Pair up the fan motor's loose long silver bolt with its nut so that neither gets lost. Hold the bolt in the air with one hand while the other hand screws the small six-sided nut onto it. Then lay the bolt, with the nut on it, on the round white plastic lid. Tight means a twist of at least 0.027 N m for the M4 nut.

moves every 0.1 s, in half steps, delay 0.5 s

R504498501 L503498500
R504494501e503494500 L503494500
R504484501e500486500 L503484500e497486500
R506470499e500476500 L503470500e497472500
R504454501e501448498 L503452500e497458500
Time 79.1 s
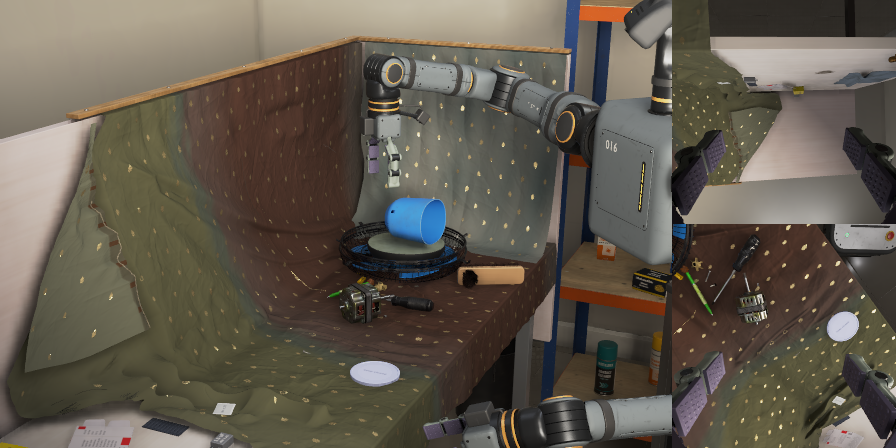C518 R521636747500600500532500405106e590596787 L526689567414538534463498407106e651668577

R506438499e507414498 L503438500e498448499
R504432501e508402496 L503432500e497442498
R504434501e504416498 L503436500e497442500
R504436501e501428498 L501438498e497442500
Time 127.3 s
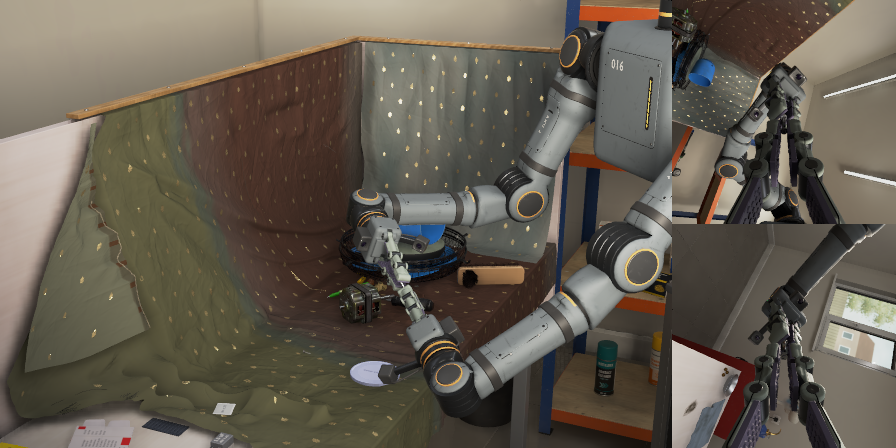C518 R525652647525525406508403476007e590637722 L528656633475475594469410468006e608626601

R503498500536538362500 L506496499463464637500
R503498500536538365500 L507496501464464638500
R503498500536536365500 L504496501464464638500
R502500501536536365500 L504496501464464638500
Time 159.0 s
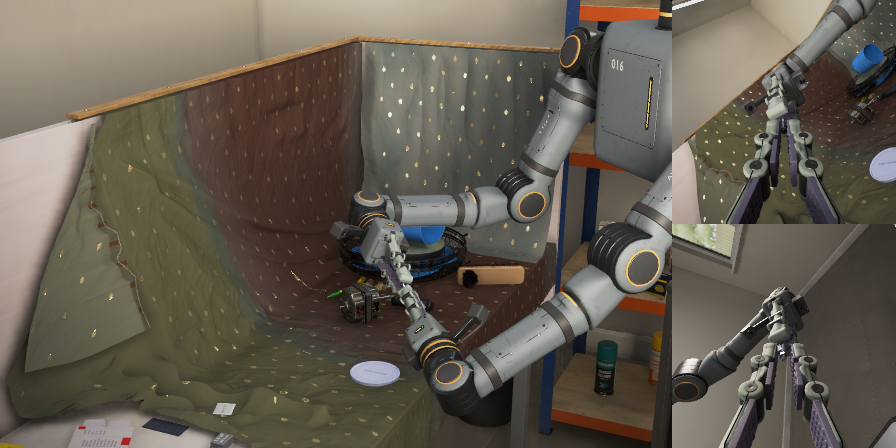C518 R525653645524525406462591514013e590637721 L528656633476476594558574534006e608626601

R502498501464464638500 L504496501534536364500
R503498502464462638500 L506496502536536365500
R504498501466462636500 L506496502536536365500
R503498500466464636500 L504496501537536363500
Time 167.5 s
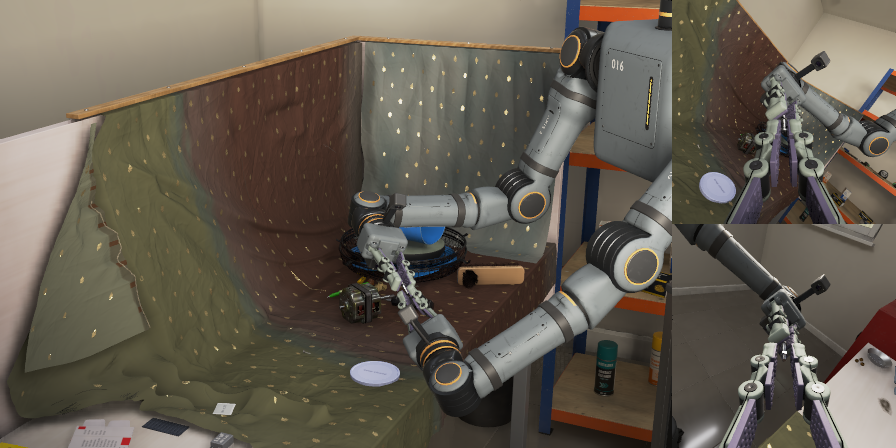C518 R525653645524525406417455466013e590637721 L528656633476476594568427499006e608625601

R503498500466464636500 L504496501536536365500
R503498500466464636500 L504496501536536362500
R503498500466464636500 L504496501536536362500
R503498500464464638500 L504496501536536362500
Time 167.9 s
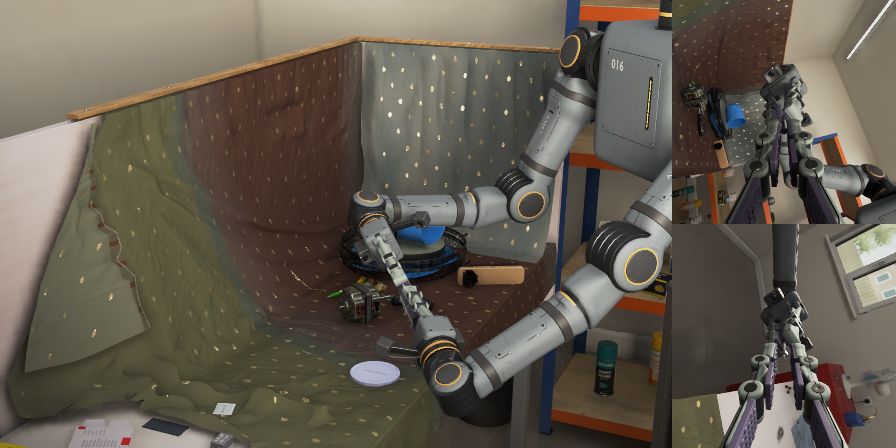C518 R525653645525525406480407470013e590637721 L528656633476475594496404473006e607625601

R503498500464464638500 L504496501537536363500
R502498501464464638500 L504496501536536365500
R502498501464464638500 L504498501536536365500
R502498501464464638500 L503498500534536364500
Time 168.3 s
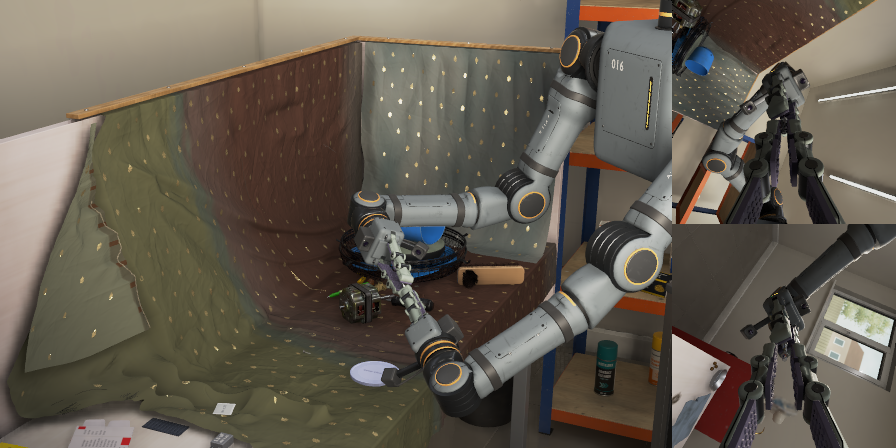C518 R525653645524525406556418492013e590637721 L528656633476475594426442465006e608626601

R503498500466464636500 L503498500536536362500
R503498500466464636500 L503496500536536362500
R503498500466464636500 L504496501536534362500
R503498500464464638500 L504496501534534364500
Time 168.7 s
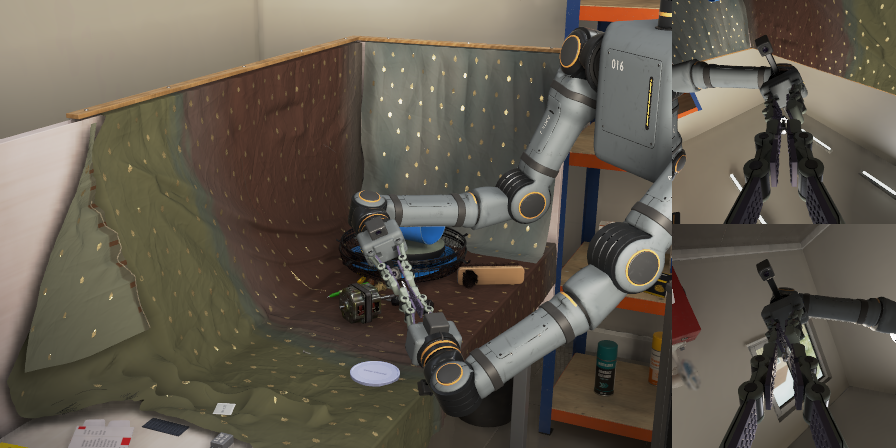C518 R525653645524525406596482520013e590637721 L529656633475475594404517479006e608626601

R503496500465466631487 L504496501534534371500
R503496500475474595500 L504496501525524408500
R502498501486486553500 L504496501514514447500
hold
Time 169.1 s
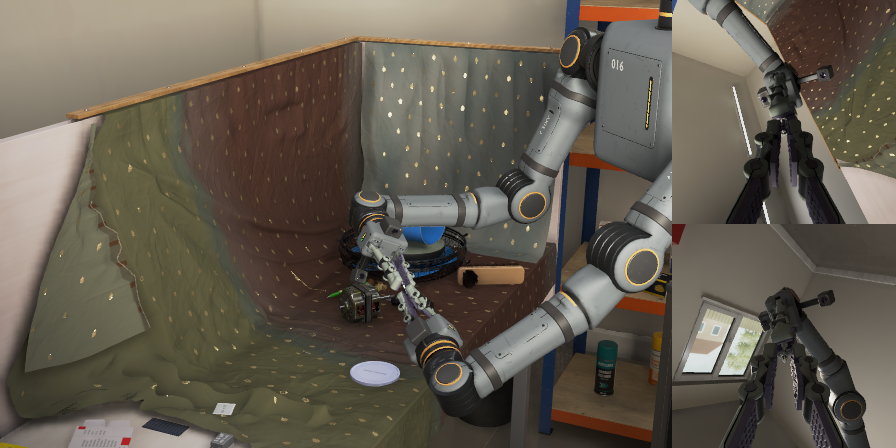C518 R525653645524525406575557534013e590637721 L528656633475475594443582506006e608626601

hold
hold
hold
hold
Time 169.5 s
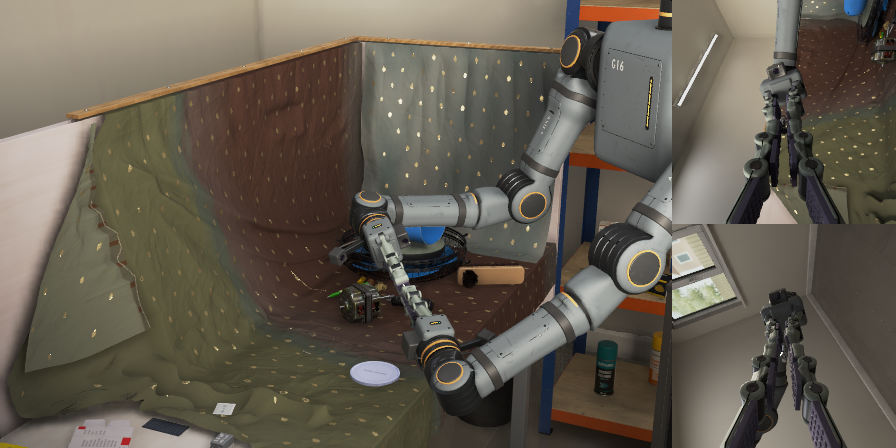C518 R525653645524525406516594529008e590637721 L528656633475476594507596527006e609626601

hold
R503498500512512459500 L504496501489490542500
R503498500523522416500 L504496501478478585500
R503498500532532380500 L504496501470468622500
R503498500534534368500 L504496501465466633500
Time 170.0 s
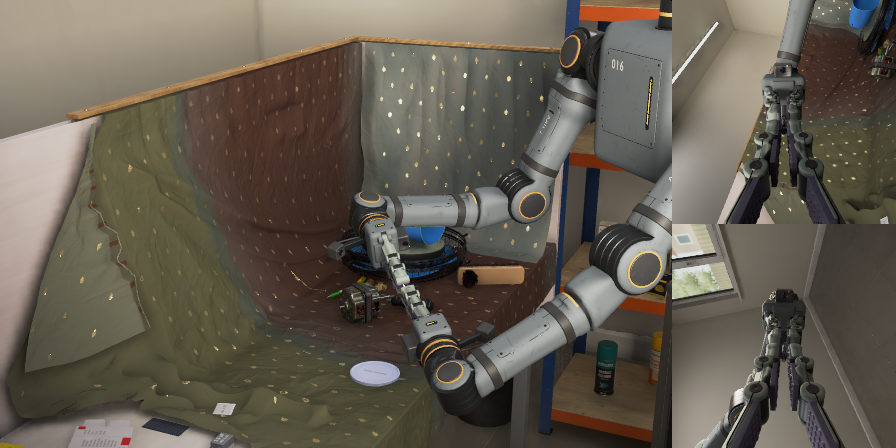C518 R525653645524524406512595528007e590637721 L528656633475476594512595527006e609626601

R503498500536536365500 L504496501464464638500
R503498500534536364500 L503496500464464638500
R503498500537536363500 L504498501466464636500
R503498500534536364500 L504496501464464635500
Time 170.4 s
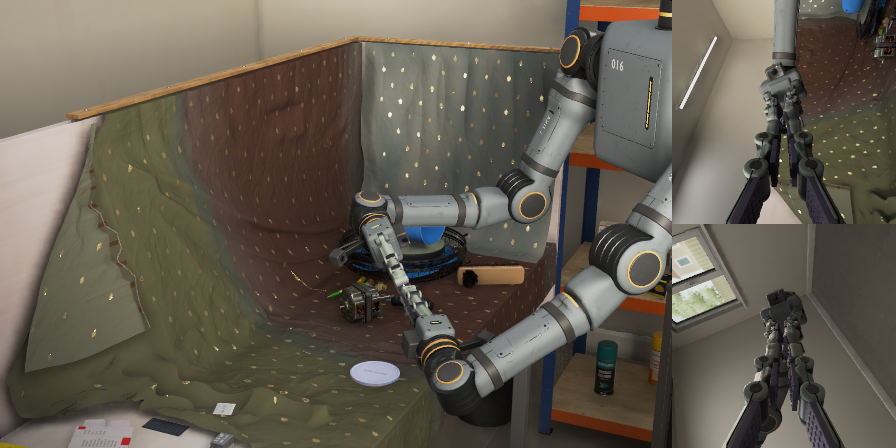C518 R525653645524525406547582533007e590637721 L528656633475476594475595518006e609626601

R503498500534536364500 L504496501463464637500
R503498500534536364500 L504496501463464637500
R503498500537536363500 L504496501463466637500
R502498501537536363500 L504496501463466637500
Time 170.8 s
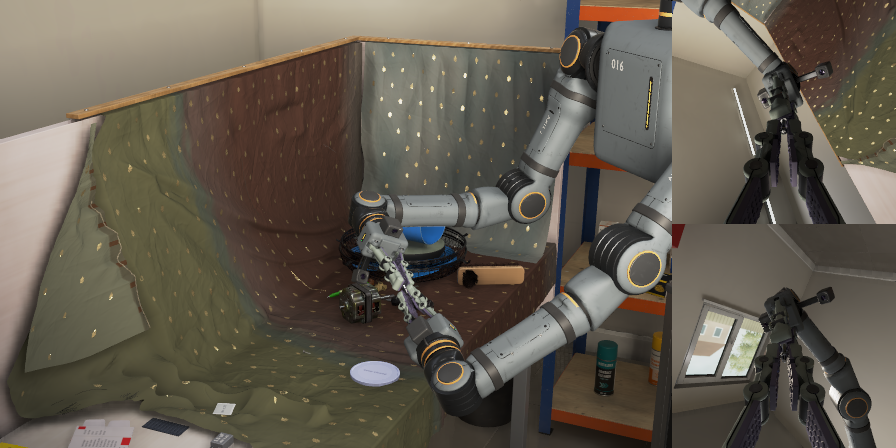C518 R525653645524525406594518529007e590637721 L528656633475475594414551491006e608626601

R500498500537536363500 L504496501463466637500
R500498500534536364500 L504496501464464638500
R501498498534538364500 L504496501464464638500
R503498500536538365500 L504496501464464638500
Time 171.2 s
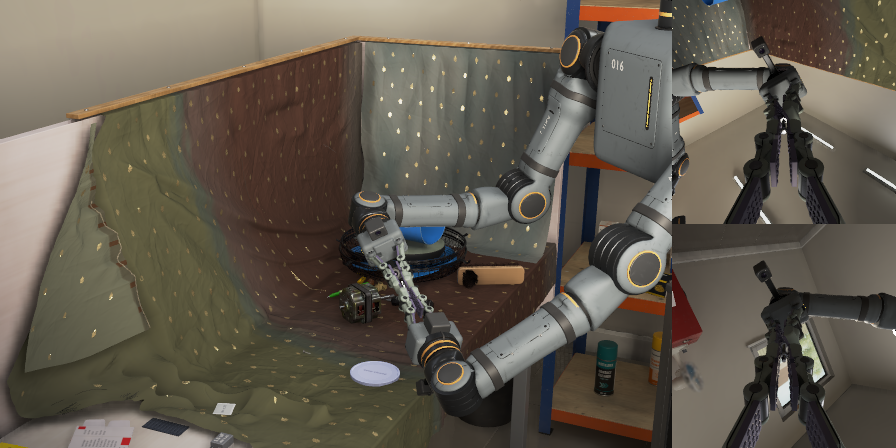C518 R525653645524525406582443506007e590637721 L529656633475475594408475469006e608626601

R503498500537538363500 L504496501464466638500
R503498500537536363500 L504496501463466637500
R502498501536536362500 L504496501463464637500
R500498500534536364500 L504496501464464638500
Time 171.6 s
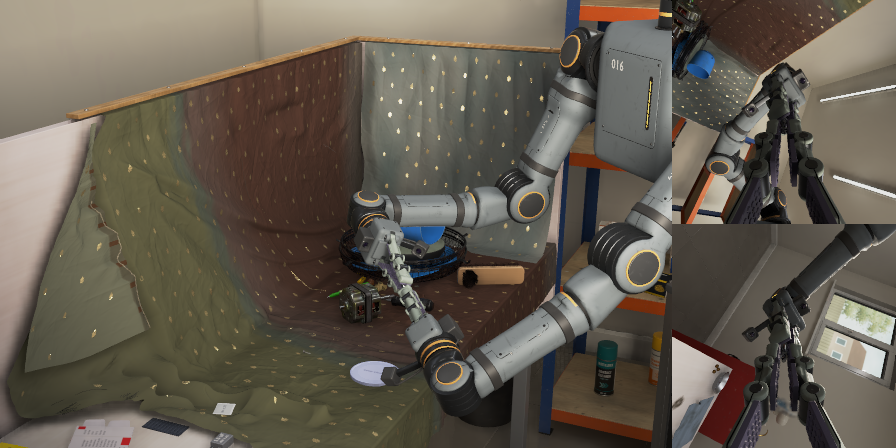C518 R525653645525525406517404479007e590637720 L528656633475475594461414467006e608626601

R503498500534538364500 L504496501464464638500
R503498500536538365500 L504496501464464638500
R503498500537536363500 L504498501463464637500
R503498500537536363500 L504498501464464638500
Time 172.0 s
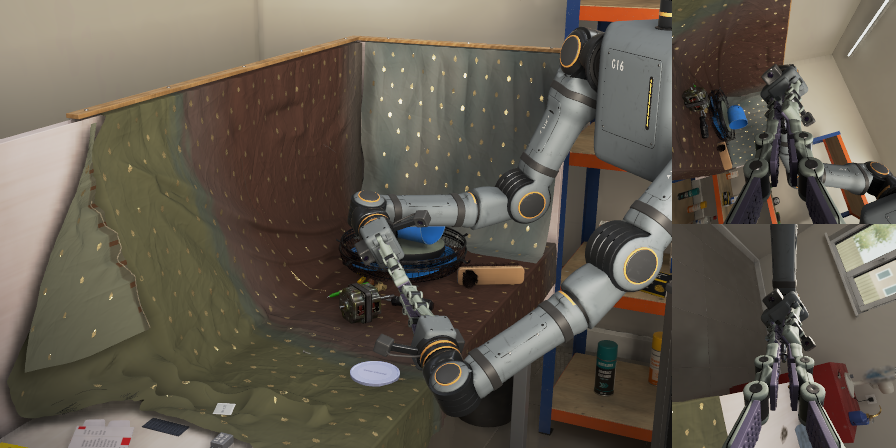C518 R525653645525525407442427465007e590637720 L528656633476476594538409486006e607625601

R503498500534536364500 L504496501464464638500
R503498500534538364500 L504496501464464638500
R503498500534538364500 L504496501464464635500
R503498500534534371510 L504496501466466629500
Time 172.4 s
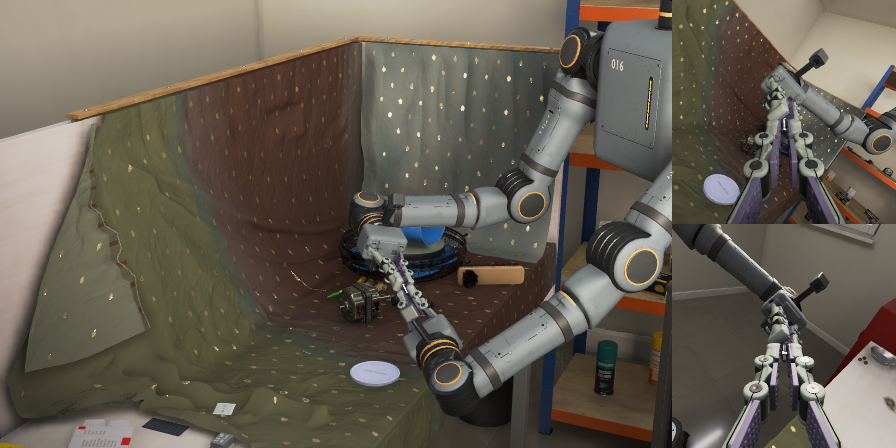C518 R525653645525525406404496474007e590637721 L528656633476476594591462514006e608625601

R503498500526524406506 L504496501475474592500
R500498500514514447500 L504496501486486553500
hold
R502498501
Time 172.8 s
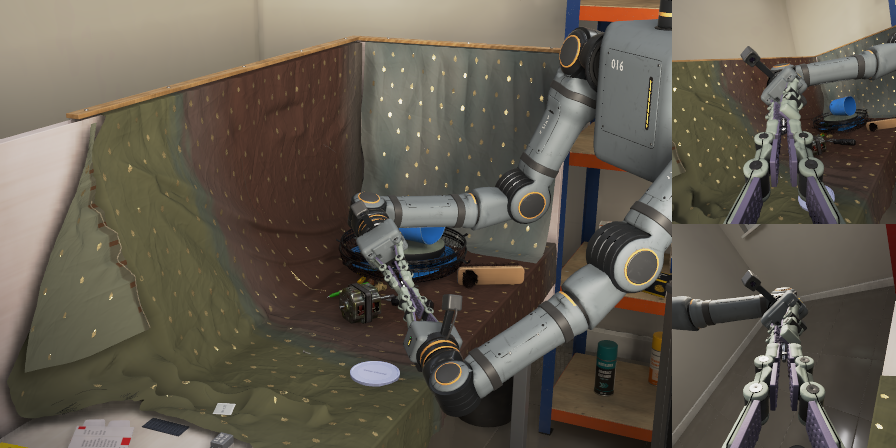C518 R525653645524524406427568499007e590637721 L528656633476476594586540532006e608626601

hold
R503498500500500500500
R503498500
hold
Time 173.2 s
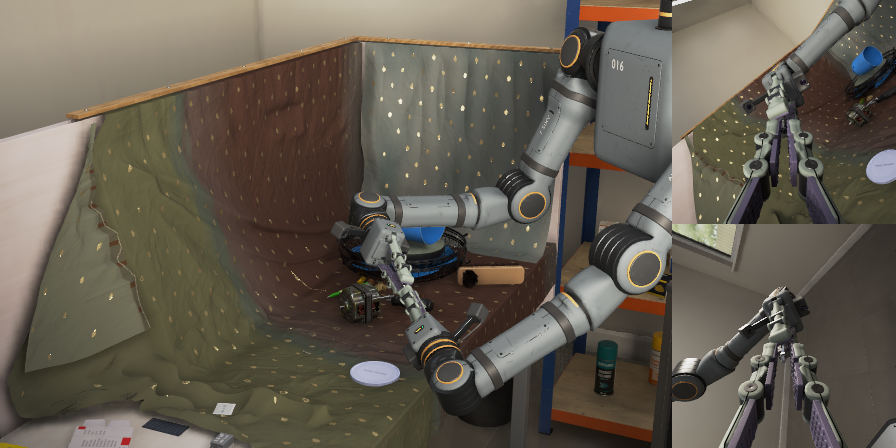C518 R525653645524524406462591514013e590637721 L529656633475476594559573534006e609626601

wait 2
R503498500489488542500 L503496500511510458500
R503498500477478587500 L503496500522522415500
R503498500470468622500 L503498500532532380500
R503498500465466633500 L504498501535534369500
R502498501466464636500 L504496501536536365500
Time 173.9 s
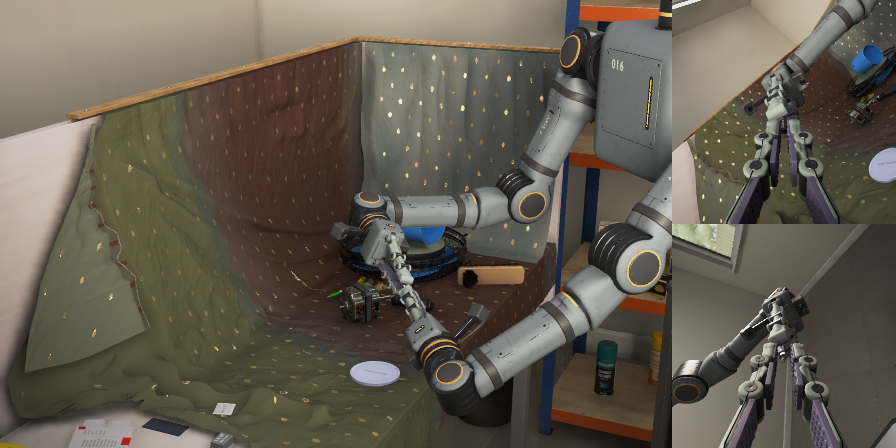C518 R525653645524524406462591514013e590637721 L529656633475476594558574534006e608626601

R502498501464464638500 L504496501536536365500
R503498502464462638500 L504496501536536365500
R504498501466462636500 L504496501536536365500
R503498500466464636500 L504496501534536364500
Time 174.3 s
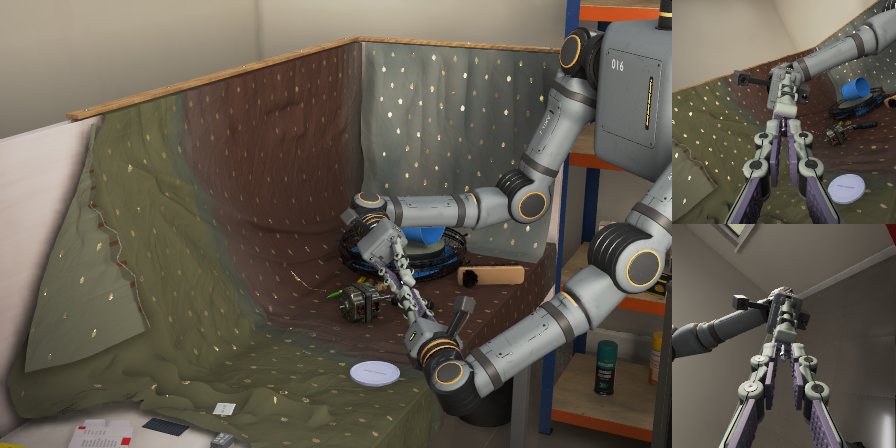C518 R525653645524524406419558495013e590637720 L528656633476476594591527531006e608625601

R503498500464464635500 L504496501536536362500
R503498500463464637500 L504496501537536363500
R503498500464462638500 L504496501537536363500
R502498501464464638500 L504496501537536363500
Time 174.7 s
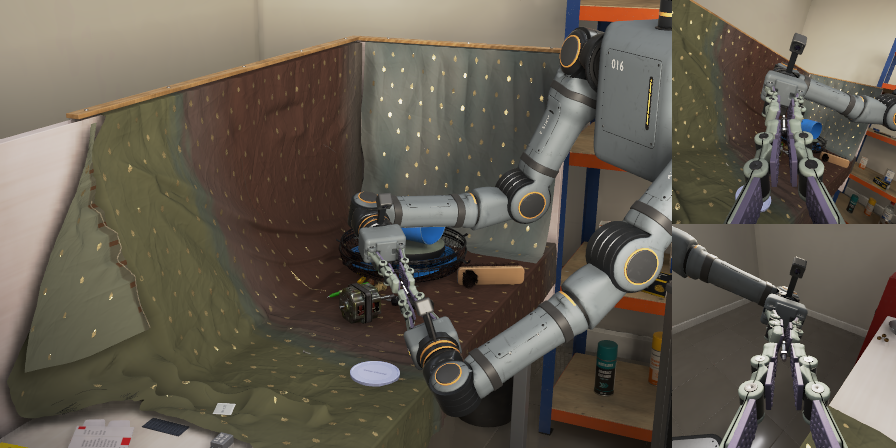C518 R525653645525525406406483471013e590637721 L528656633476475594586451509006e607625600

R502498501464464638500 L504496501536536365500
R502498501466464636500 L504496501534536364500
R504498501466464636500 L504496501536536365500
R504498501466464636500 L504496501536536362500
